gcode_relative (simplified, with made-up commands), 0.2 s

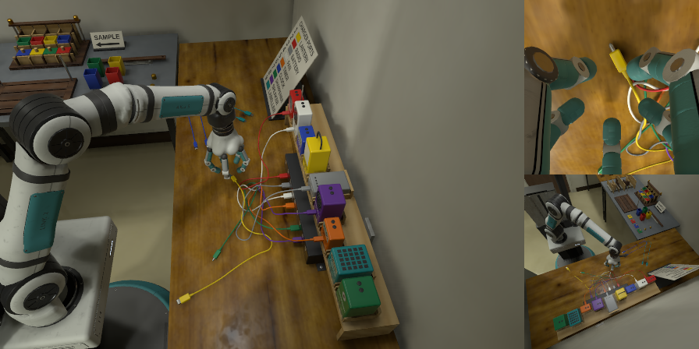R 503 355 75, 3 -7 -100, 46 -88 7, 52, tips 0 -34 147, 32 -11 147, 20 27 146, -20 28 146, -32 -11 147. Base. Camera 511 -348 906, 8 62 -78, 99 -12 1

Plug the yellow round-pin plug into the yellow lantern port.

G91 G1 X11.2 Y-1.0 Z-0.6 A0.2 B0.1 C-5.1 S51.9
